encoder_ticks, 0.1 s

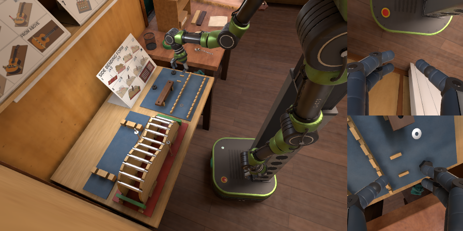R joints 24 15 66 6 -111 10, 489 -389 912, 17 -8 -98, 82 -54 18, 52, tips 0 -35 145, 12 34 147, -12 34 147. L joints -3 -17 40 2 -63 1, 35 220 661, 0 0 -100, -100 0 0, 34, tips 0 26 146, 12 -25 147, -12 -25 147. Torso joints 841. Base. Camera 336 603 1846, 14 -55 -83, -99 -9 -10
2318,2223,2804,2119,789,2158,52,0,-35,145,12,34,147,-12,34,147,2017,1854,2504,2069,1330,2063,34,0,26,146,12,-25,147,-12,-25,147,841,0,0,2048

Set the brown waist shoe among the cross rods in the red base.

2317,2222,2805,2119,788,2160,52,0,-35,145,12,33,147,-12,33,147,2031,1854,2503,2060,1330,2057,34,0,26,146,12,-25,147,-12,-25,147,841,0,1,2061
